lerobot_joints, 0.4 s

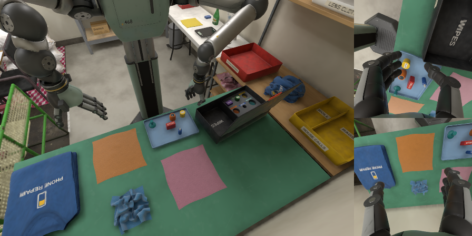R joints 135 46 -137 106 -71 25 52, 515 -325 356, 0 0 -100, 0 100 0, 126, tips 0 -75 145, 23 74 147, 0 74 147, -23 74 147. L joints 91 42 -115 119 -68 -8 1, 401 196 139, -6 -1 -100, 96 29 -6, 49, tips 0 34 145, 23 -33 147, 0 -33 147, -23 -33 147. Torso joints 833. Base. Camera 955 -128 820, -55 21 -81, 35 94 0
{"right_j1.pos": 134.6, "right_j2.pos": 46.3, "right_j3.pos": -136.6, "right_j4.pos": 106.3, "right_j5.pos": -70.7, "right_j6.pos": 24.7, "right_j7.pos": 51.8, "right_grip.pos": 100, "right_thumb_x.pos": 0.0, "right_thumb_y.pos": -75.3, "right_thumb_z.pos": 145.1, "right_index_x.pos": 23.0, "right_index_y.pos": 73.6, "right_index_z.pos": 146.7, "right_middle_x.pos": 0.0, "right_middle_y.pos": 73.6, "right_middle_z.pos": 146.7, "right_ring_x.pos": -23.0, "right_ring_y.pos": 73.6, "right_ring_z.pos": 146.7, "left_j1.pos": 90.9, "left_j2.pos": 42.4, "left_j3.pos": -115.1, "left_j4.pos": 119.3, "left_j5.pos": -68.4, "left_j6.pos": -8.0, "left_j7.pos": 1.3, "left_grip.pos": 39, "left_thumb_x.pos": 0.0, "left_thumb_y.pos": 34.4, "left_thumb_z.pos": 145.2, "left_index_x.pos": 23.0, "left_index_y.pos": -32.7, "left_index_z.pos": 146.9, "left_middle_x.pos": 0.0, "left_middle_y.pos": -32.8, "left_middle_z.pos": 146.8, "left_ring_x.pos": -23.0, "left_ring_y.pos": -32.9, "left_ring_z.pos": 146.7, "t1.pos": 832.9, "forward.pos": 0.0, "left.pos": 0.0, "turn_left.pos": 0.0}

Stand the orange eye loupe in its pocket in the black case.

{"right_j1.pos": 134.7, "right_j2.pos": 46.3, "right_j3.pos": -136.6, "right_j4.pos": 106.3, "right_j5.pos": -70.7, "right_j6.pos": 24.8, "right_j7.pos": 51.8, "right_grip.pos": 100, "right_thumb_x.pos": 0.0, "right_thumb_y.pos": -75.3, "right_thumb_z.pos": 145.1, "right_index_x.pos": 23.0, "right_index_y.pos": 73.6, "right_index_z.pos": 146.8, "right_middle_x.pos": 0.0, "right_middle_y.pos": 73.6, "right_middle_z.pos": 146.8, "right_ring_x.pos": -23.0, "right_ring_y.pos": 73.6, "right_ring_z.pos": 146.8, "left_j1.pos": 87.1, "left_j2.pos": 26.7, "left_j3.pos": -113.3, "left_j4.pos": 117.4, "left_j5.pos": -69.4, "left_j6.pos": -13.2, "left_j7.pos": 18.6, "left_grip.pos": 40, "left_thumb_x.pos": 0.0, "left_thumb_y.pos": 34.8, "left_thumb_z.pos": 145.2, "left_index_x.pos": 23.0, "left_index_y.pos": -32.8, "left_index_z.pos": 146.9, "left_middle_x.pos": 0.0, "left_middle_y.pos": -32.5, "left_middle_z.pos": 146.8, "left_ring_x.pos": -23.0, "left_ring_y.pos": -33.0, "left_ring_z.pos": 146.6, "t1.pos": 832.4, "forward.pos": 0.0, "left.pos": 0.0, "turn_left.pos": 0.0}
